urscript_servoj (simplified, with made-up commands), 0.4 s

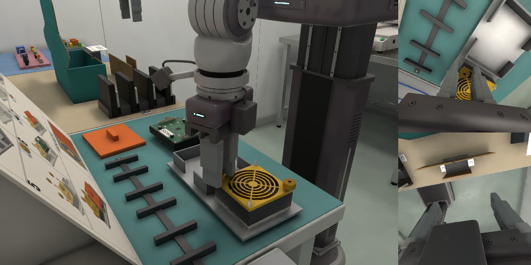R joints 43 10 43 93 0 35 -43, 323 -433 1059, 0 0 -100, 0 -100 0, 94. L joints 15 47 32 76 1 25 96, 475 299 915, 1 -1 -100, -93 -38 0, 26. Torso joints 838. Base. Camera 698 618 1173, -46 -77 -45, -85 52 -2
right: servoj([0.7514, 0.1721, 0.7473, 1.6164, 0.0000, 0.6061, -0.7514])
right: rq_move(0)
left: servoj([0.2640, 0.8137, 0.5537, 1.3255, 0.0178, 0.4418, 1.6789])
left: rq_move(185)
set_torso([0.838])
set_base([0.000, 0.000, 0.0000])

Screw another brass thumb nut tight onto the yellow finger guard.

left: servoj([0.2642, 0.8159, 0.5514, 1.3278, 0.0224, 0.4389, 2.5844])
set_base([0.000, 0.000, -0.0002])
